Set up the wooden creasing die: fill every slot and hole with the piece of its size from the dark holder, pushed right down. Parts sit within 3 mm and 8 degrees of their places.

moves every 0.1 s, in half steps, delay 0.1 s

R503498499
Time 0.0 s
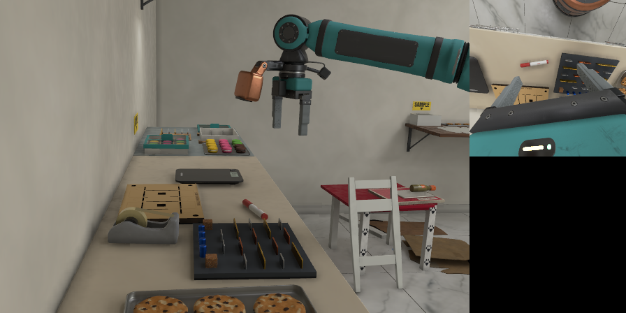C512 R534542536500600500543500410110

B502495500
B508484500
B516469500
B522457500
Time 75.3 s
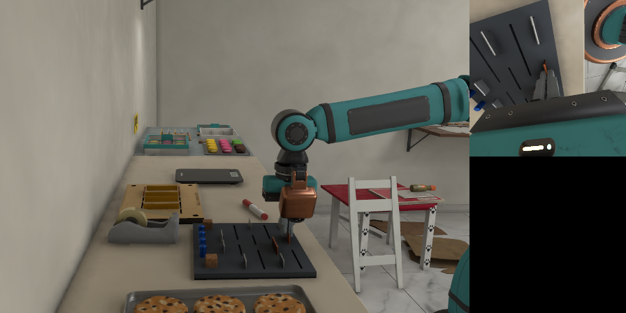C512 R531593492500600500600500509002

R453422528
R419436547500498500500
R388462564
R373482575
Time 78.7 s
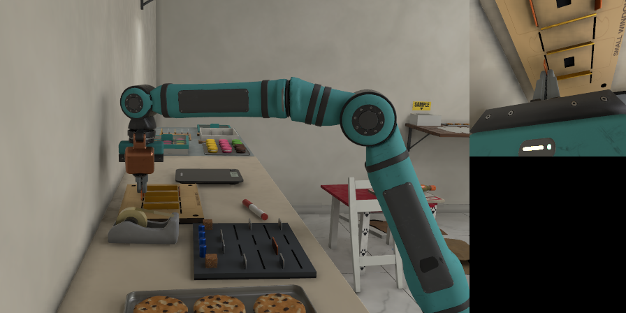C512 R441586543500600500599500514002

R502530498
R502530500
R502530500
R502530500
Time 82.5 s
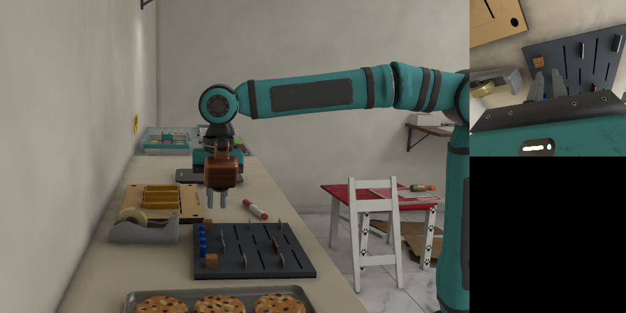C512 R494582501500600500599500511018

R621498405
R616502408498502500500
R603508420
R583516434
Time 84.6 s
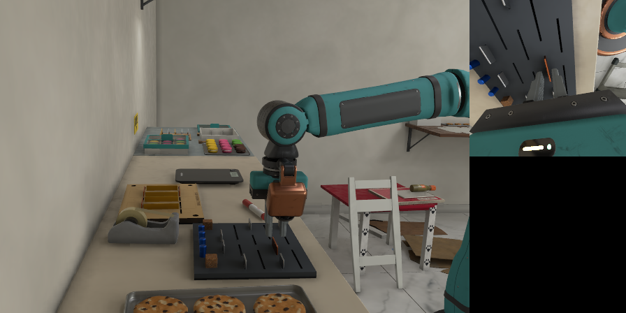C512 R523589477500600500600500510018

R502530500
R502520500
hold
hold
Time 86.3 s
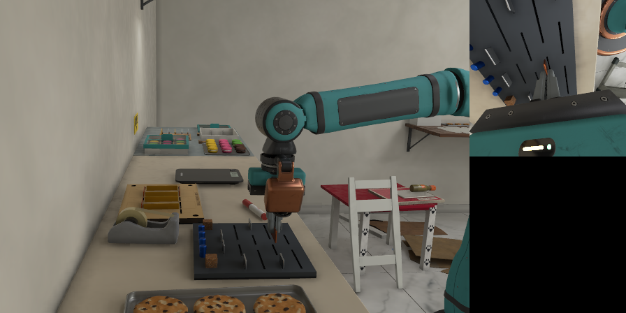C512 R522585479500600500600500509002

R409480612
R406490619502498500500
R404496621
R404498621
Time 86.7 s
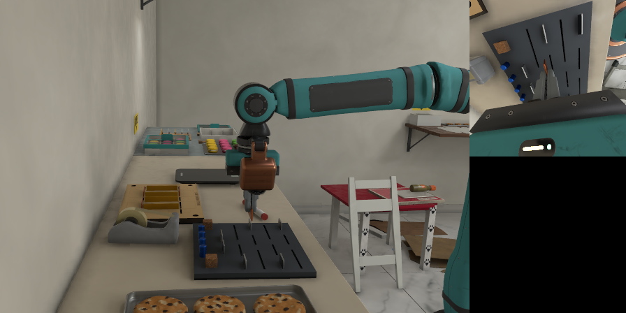C512 R508580495500600499600500510002

R405498621502498500500
R405498621
R405498620502498502500
R404500620502498502500
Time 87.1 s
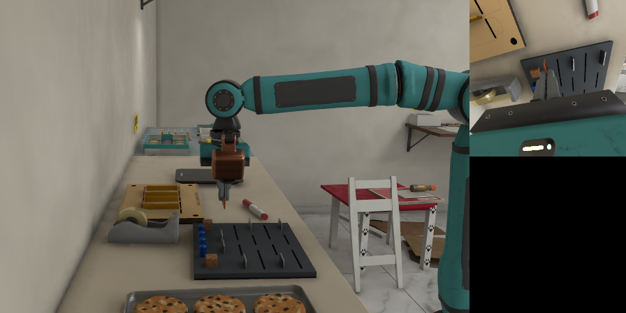C512 R493580513501600500599499511002

R404500620
R406500618502498500500
R410504612502498500500
R422514597
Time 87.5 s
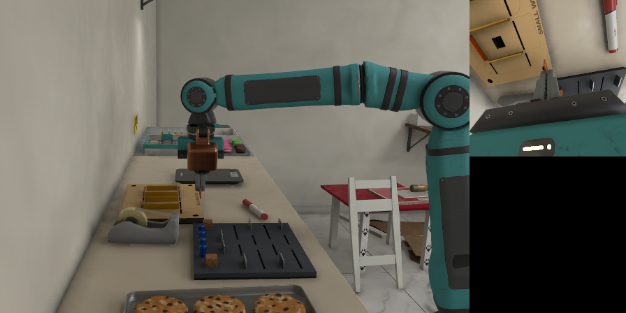C512 R478580532500600500599500512002

R438524577
R461530550500498500500
R483528524
R495520509
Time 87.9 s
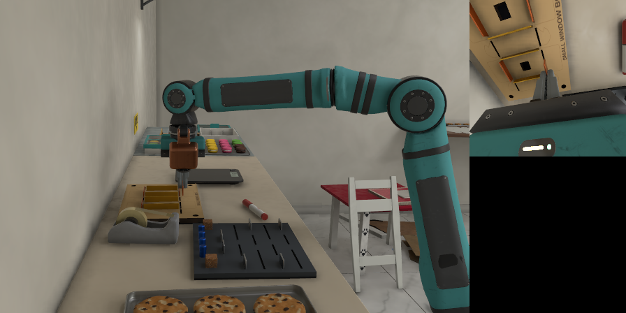C512 R467583545500600500599500513002

hold
hold
hold
hold
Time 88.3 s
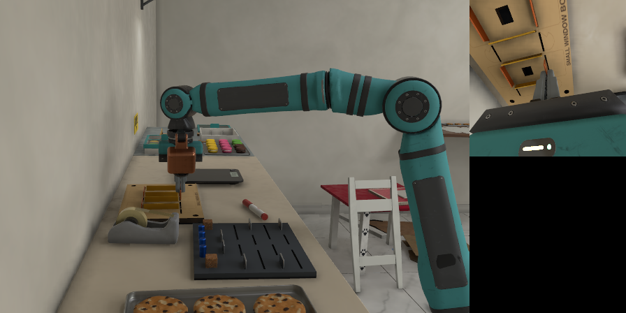C512 R466586547500600500599500513002

hold
hold
hold
R505496497
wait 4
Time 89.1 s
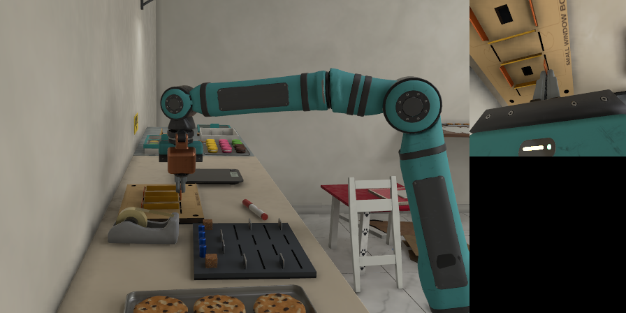C512 R466586546500600500599500513002

R502506500
R504516501
R504526501
R504530501
R502530500
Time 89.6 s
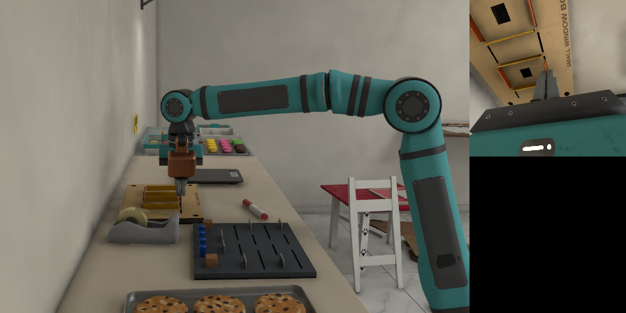C512 R467589546501600500599499513002

R502530500
R502530498
R502530498
R502534498
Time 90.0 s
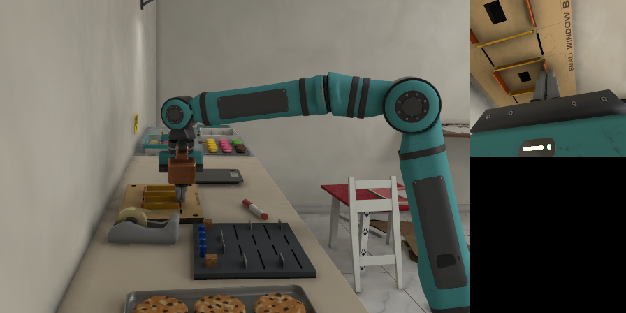C512 R466593547500600500599500513002

R502538498
R502536498
R502526498
R502510498
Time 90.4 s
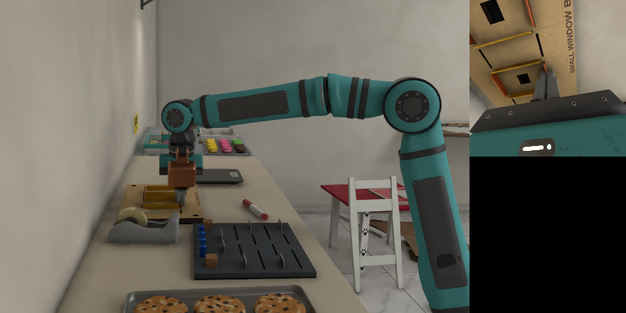C512 R466595547499600500599501513002

R502494498
R502492498
hold
hold
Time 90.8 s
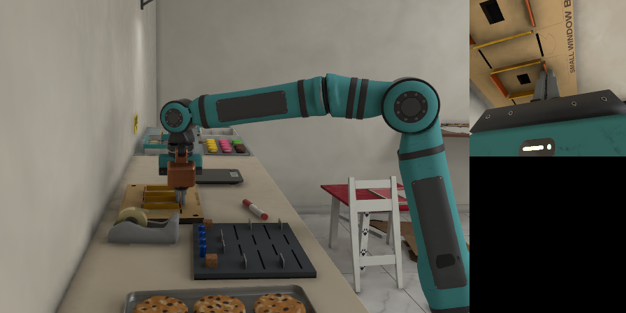C512 R466595547501600500599499513002

R504490499500500502500
hold
hold
R504492499500500500516
hold
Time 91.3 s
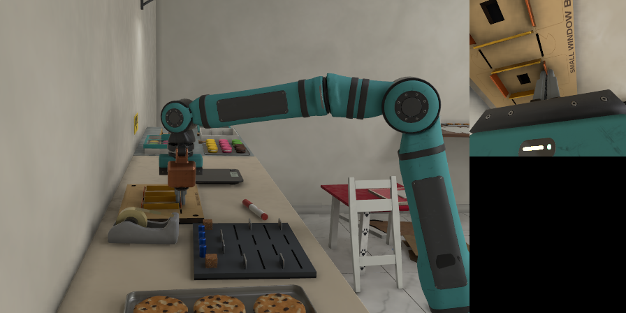C512 R466595547500600500599500513005

hold
hold
R502496498
R502484498
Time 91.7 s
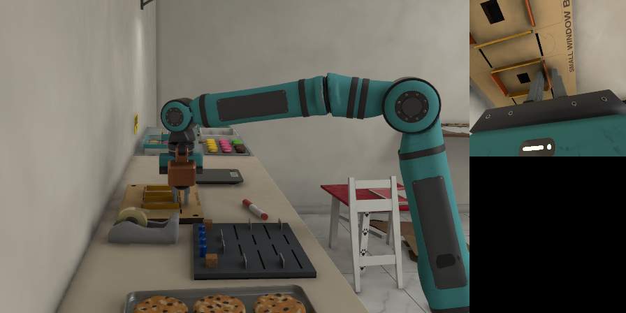C512 R466594547500600500599500513018

R505470497
R514446490
R527428477
R559432453
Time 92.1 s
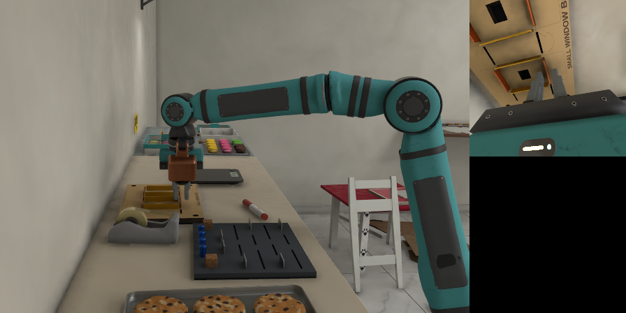C512 R467589546500600500599500513018

R586450429500502502500
R609472410
R618486401500504500500
R622494399500504500500
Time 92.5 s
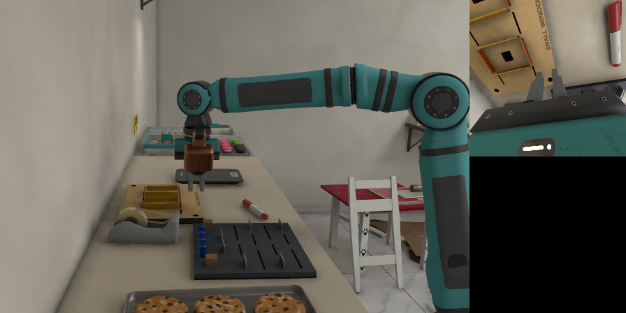C512 R479582536500600500599500513018

R621498400
R621500402500504500500
R618502405
R604508415
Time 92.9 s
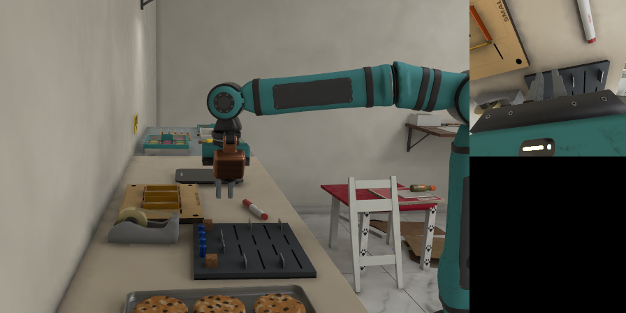C512 R498582520500600501599500511018

R586516431498502500500
R557522454498502500500
R533526475
R515520489
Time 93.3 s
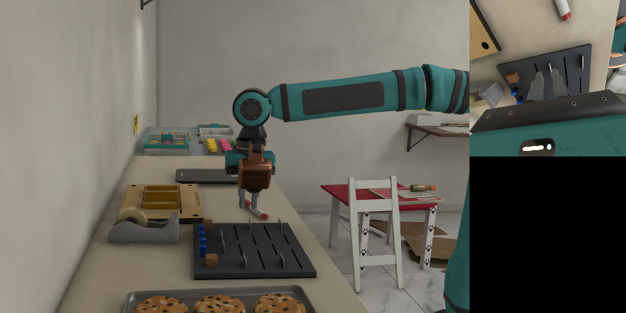C512 R510585510499600501600500510018

hold
hold
hold
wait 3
R500498500
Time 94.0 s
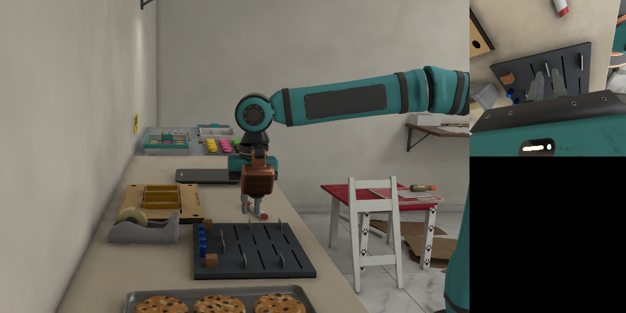C512 R511587509500600500600500509018

hold
hold
R502512500
R502526500
R502538500
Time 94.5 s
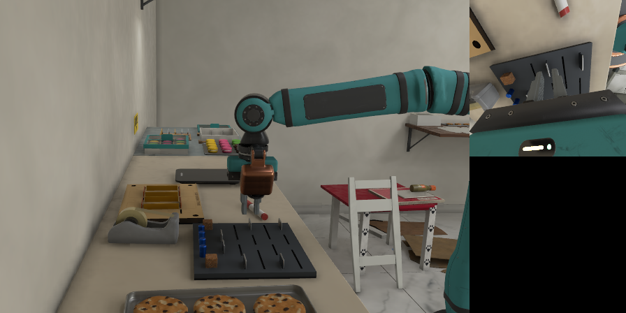C512 R511588509500600500600500509018

R502538500
R502530500
R502520500
hold
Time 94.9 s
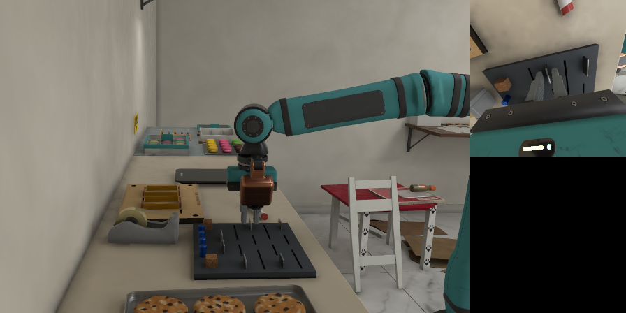C512 R511594509500600500600500509018

hold
hold
R502498500500500500482
hold
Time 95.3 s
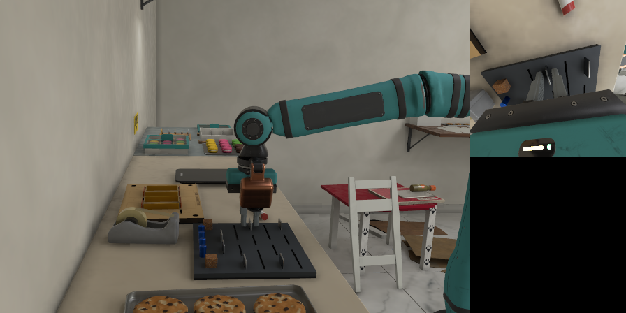C512 R511594509500600500600500509016

hold
hold
R502492498
R502482498
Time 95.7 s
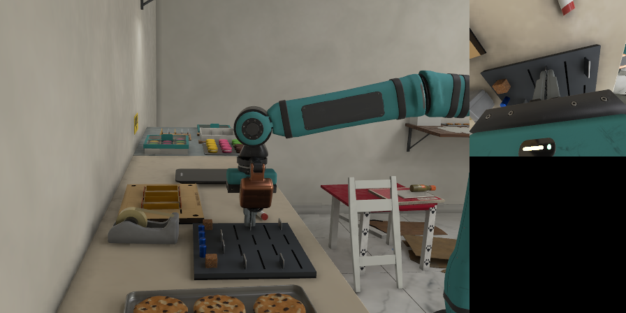C512 R511594509500600500600500509002

R502460500
R498436504
R482424520
R457426546
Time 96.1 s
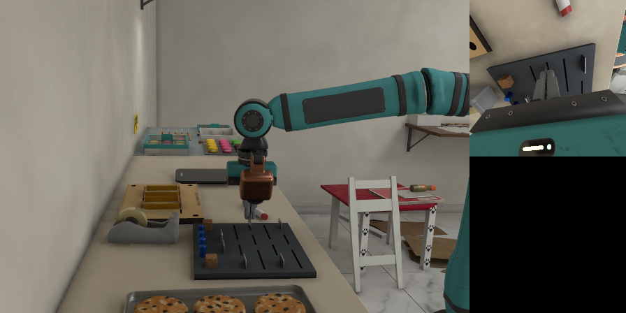C512 R511589510500600500600500509002

R431444572
R411466590
R402482599502498500500
R400492603
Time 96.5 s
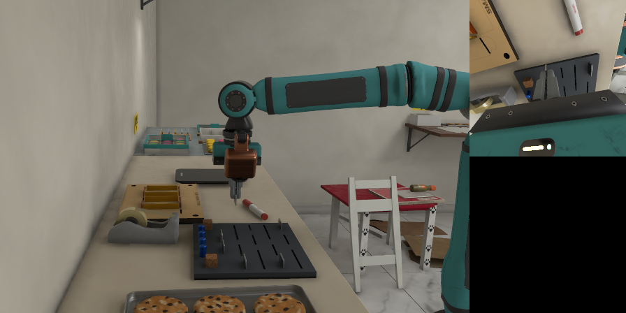C512 R500580520500600499600500509002

R400496603
R399498602
R399498602500498502500
R399498602
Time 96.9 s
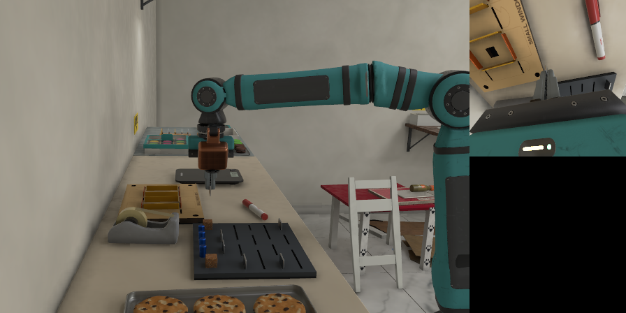C512 R484580536500600500599500510002

R399498604
R398498604502498500500
R398498603502498500500
R398496603
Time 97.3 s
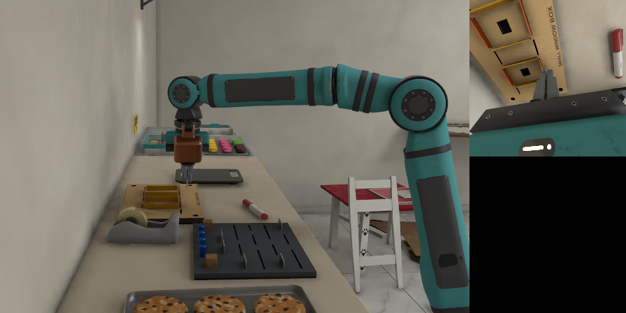C512 R468580552500600500599500511002

R399496603
R399496603502498500500
R401500601
R402502597
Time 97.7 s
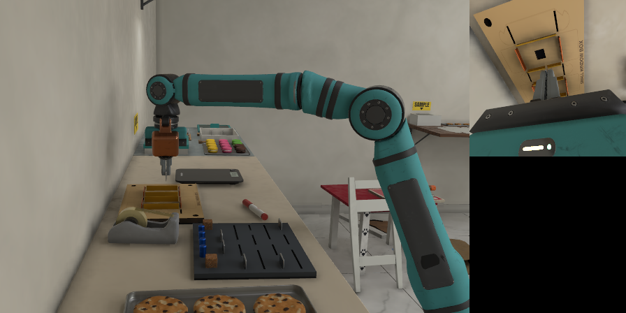C512 R452580568500600500599500512002

R414510588500498502500
R430520572
R451526550
R474528529
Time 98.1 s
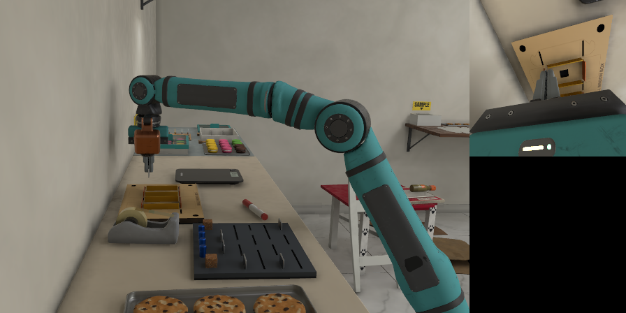C512 R439582581500600500599500513002

R488522513
hold
hold
hold
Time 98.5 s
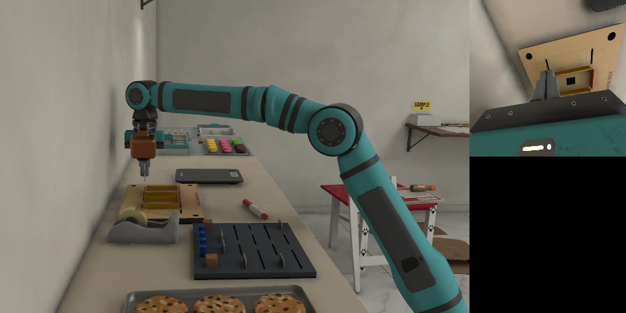C512 R436586584500600500599500513002

hold
R504498499
hold
R504502501
R504512501
R504522501
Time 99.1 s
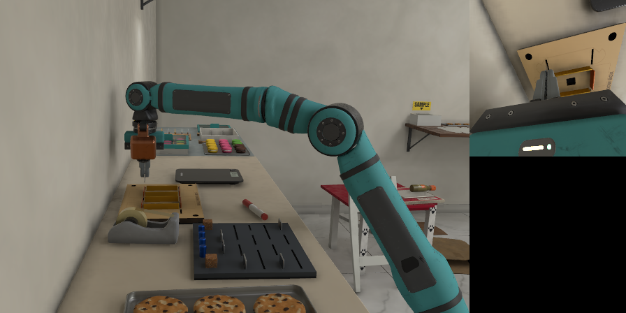C512 R436586584500600500599500513002

R504528499
R502530498
R502530498
R502530500
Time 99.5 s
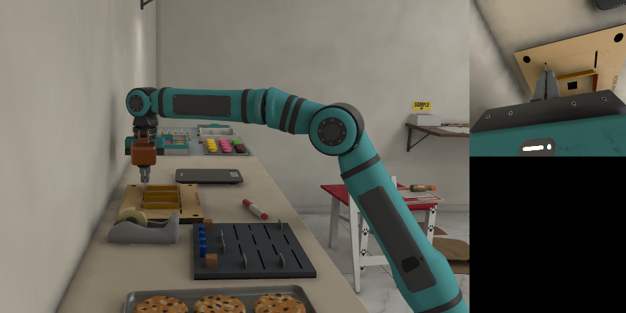C512 R436591584500600500599500513002

R502528500
R502532500
R502536498
R502536498
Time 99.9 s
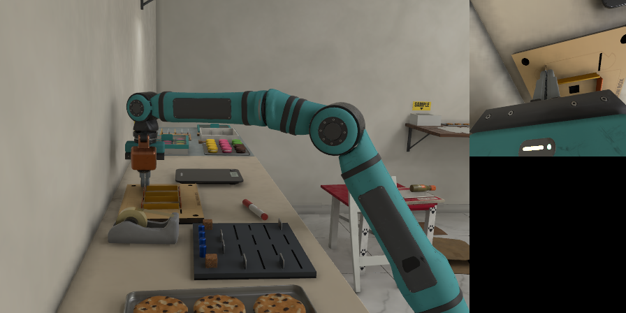C512 R436594584499600500599501513002

R502528498
R502518498
R502502498
R502492498
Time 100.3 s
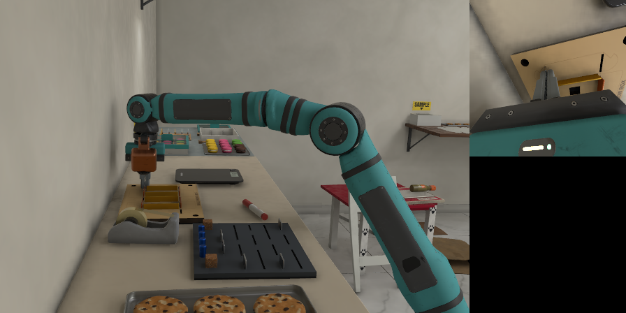C512 R436595584499600500599501513002

hold
hold
hold
hold
R504492499500500500516
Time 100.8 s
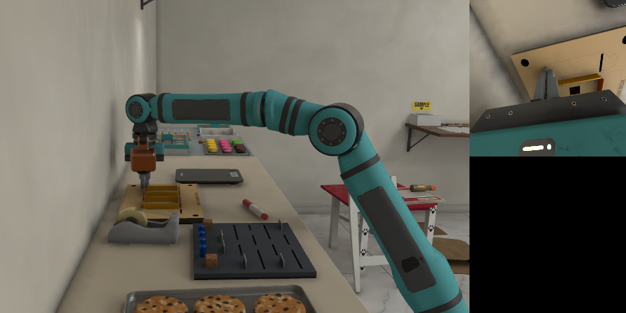C512 R436595584500600500599500513002

hold
hold
hold
R502492500
R502480500
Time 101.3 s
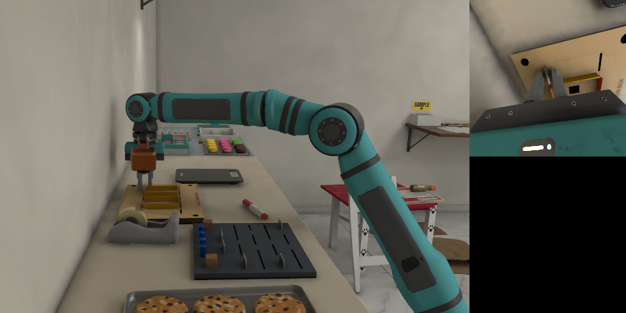C512 R436594584500600500599500513018

R505460495
R510438485
R525430461
R546438430
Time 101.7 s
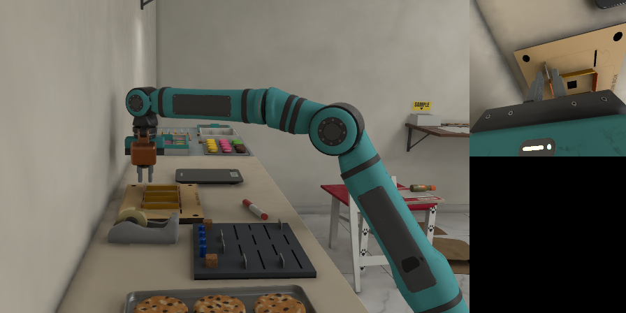C512 R437588583500600500599500513018

R564458402
R576474383
R580488374500502500500
R582494374
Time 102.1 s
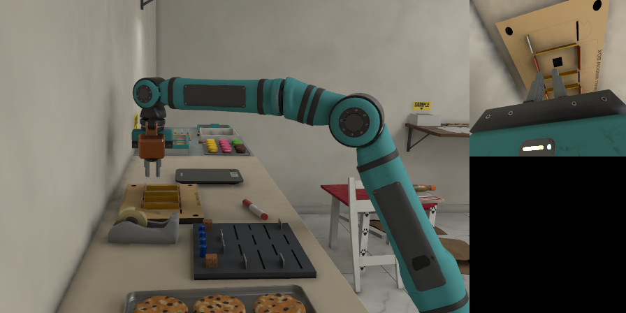C512 R445582569500600500599500513018

R582496372
R583496374
R583496371498502500500
R583498371
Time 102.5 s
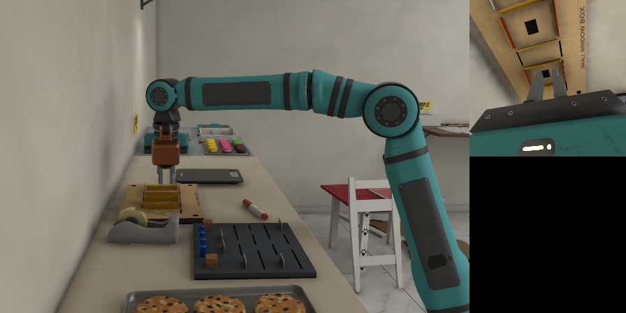C512 R458582549500600501599500512018

R582498373
R582498373500502500500
R581496373
R581496373500502500500
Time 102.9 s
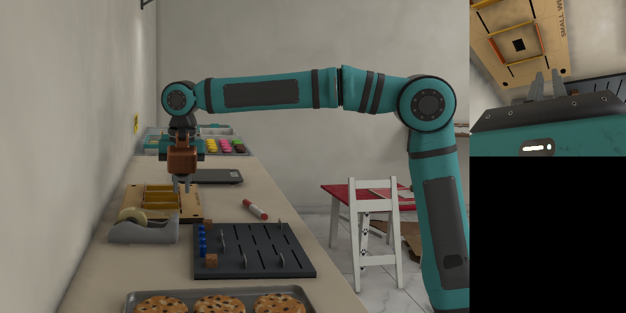C512 R470582529500600501599500511018

R583496372
R583498372498502500500
R582498374
R579500378498502500500
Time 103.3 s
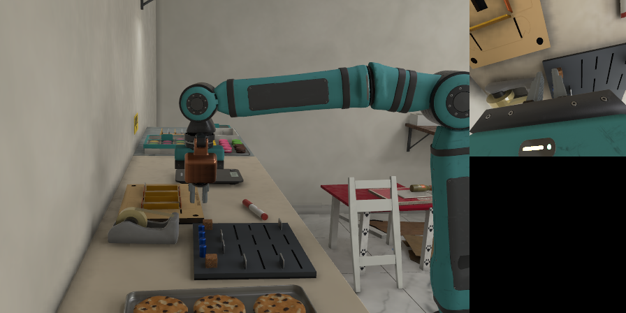C512 R482582510500600501599500510018

R572506389
R560514406
R545520430
R526526458
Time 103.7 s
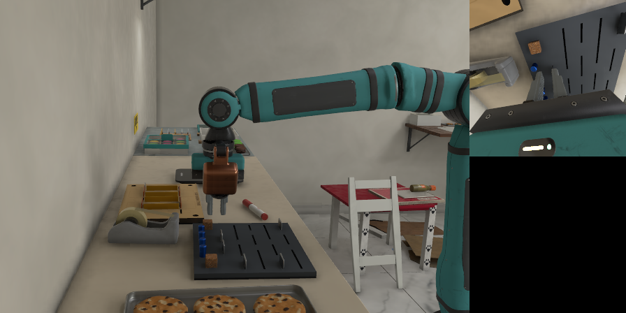C512 R493584493500600501600500510018

R514520481
R507514493
hold
hold
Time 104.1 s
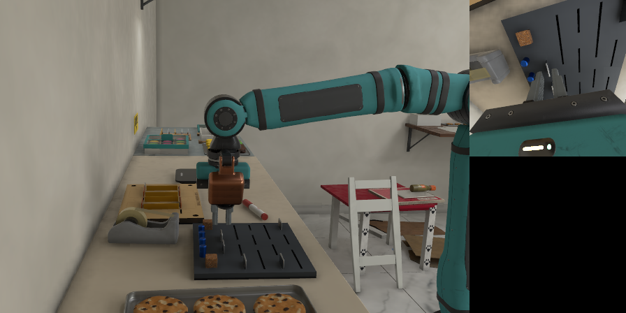C512 R495587489500600500600500510018

hold
R502512500
R502526500
R502536500500502500500
R502536500
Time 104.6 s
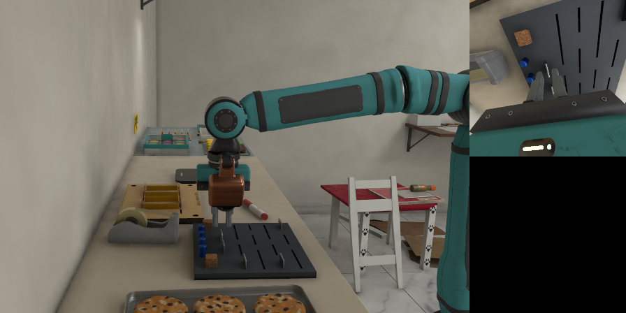C512 R495589489500600500600500510018

R502528500
R502518500
hold
hold
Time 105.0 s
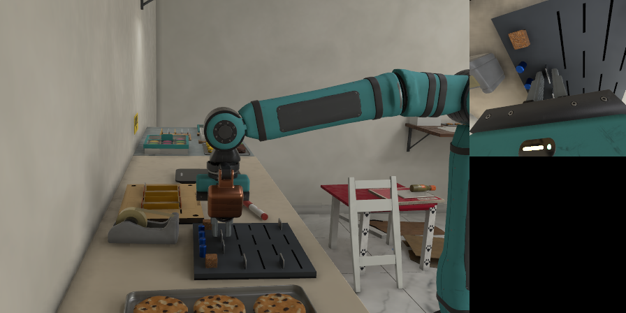C512 R495594489500600500600500509018

R502500498
R502498498500500500482
hold
hold
